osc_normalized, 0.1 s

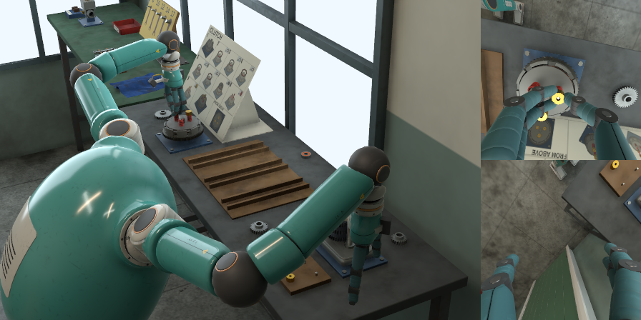R 430 -475 225, 1 1 -100, 65 76 1, 126, tips 0 -75 146, 12 74 147, -12 74 147. L 338 650 105, 0 0 -100, -24 97 0, 8, tips 0 12 145, 12 -13 146, -12 -14 146. Base. Camera -112 -1413 1070, 27 83 -49, 94 -33 -4

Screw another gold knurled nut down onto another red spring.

[0.000, 0.000, 0.000, 0.000, 0.000, 0.000, -1.00, 0.000, 0.000, 0.000, 0.000, 0.000, 0.000, 0.000, 0.000, 0.000, 0.004, 0.002, 0.000, 0.001, 0.000, -0.325, 1.00, 0.000, 0.000, 0.000, 0.000, 0.000, 0.000, 0.000, 0.000, 0.000, 0.000, 0.000, 0.000]
